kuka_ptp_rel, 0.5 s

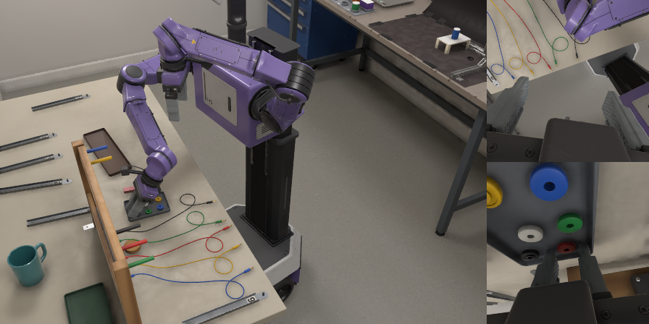R joints 97 -5 67 79 -87 -91 -44, 546 77 23, 54 -16 -82, 29 96 1, 28. L joints 159 38 60 95 11 -133 53, 393 177 417, 0 0 -100, -70 -71 0, 94. Torso joints 678. Base. Camera 962 1199 1169, -47 -61 -64, -79 62 0

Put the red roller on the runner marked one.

R: PTP_REL {A1 -0.02, A2 -0.10, A3 -0.07, A4 -0.16, A5 0.07, A6 0.04, A7 -0.06}
R: GRIP(10.8)
